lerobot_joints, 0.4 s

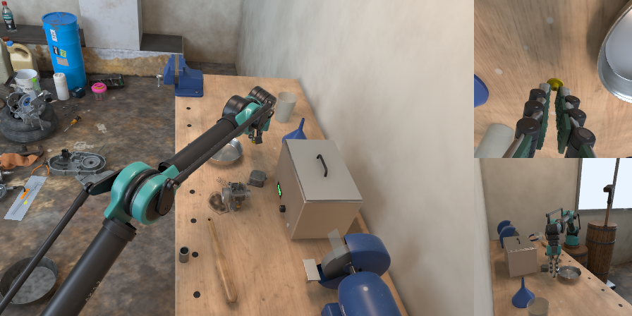R joints -49 57 90 11 65 -25, 818 727 72, 14 42 -89, -95 31 0, 8. Camera 513 -301 903, 18 73 -66, 98 -12 13
{"j1.pos": -49.0, "j2.pos": 57.2, "j3.pos": 89.7, "j4.pos": 10.9, "j5.pos": 65.4, "j6.pos": -25.4, "grip.pos": 6}

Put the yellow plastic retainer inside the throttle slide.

{"j1.pos": -47.7, "j2.pos": 40.2, "j3.pos": 98.0, "j4.pos": 11.4, "j5.pos": 65.8, "j6.pos": -26.8, "grip.pos": 4}
